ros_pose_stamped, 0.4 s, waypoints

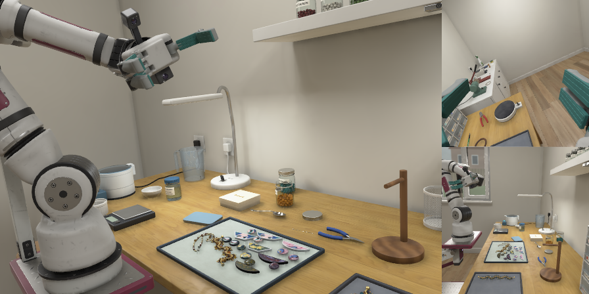R 439 -298 478, -13 -99 -7, -91 15 -39, 120. Camera 129 -753 428, 62 77 -18, 76 -64 -10
pose: {position: {x: 0.4387, y: -0.2978, z: 0.4781}, orientation: {x: 0.362, y: -0.636, z: 0.542, w: 0.412}}
gripper: {position: 0.1200}

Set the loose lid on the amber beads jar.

pose: {position: {x: 0.4497, y: -0.2944, z: 0.4755}, orientation: {x: 0.379, y: -0.650, z: 0.531, w: 0.390}}
